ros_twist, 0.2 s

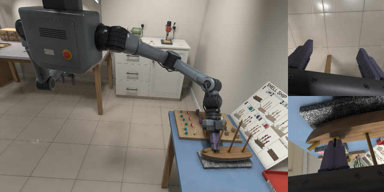R -121 -783 844, -61 -20 -76, 32 -95 0, 4. L 415 369 710, 0 0 -100, 0 100 0, 94. Base. Camera -758 -571 1430, 84 18 -51, 25 -97 6

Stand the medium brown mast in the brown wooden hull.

right_twist: {linear: {x: 0.000, y: 0.000, z: -0.007}, angular: {x: 0.00, y: 0.00, z: 0.00}}
right_gripper: {position: 0.026}
left_twist: {linear: {x: 0.000, y: 0.000, z: 0.000}, angular: {x: 0.00, y: 0.00, z: 0.00}}
left_gripper: {position: 0.094}
cmd_vel: {linear: {x: 0.000, y: 0.000}, angular: {z: 0.00}}
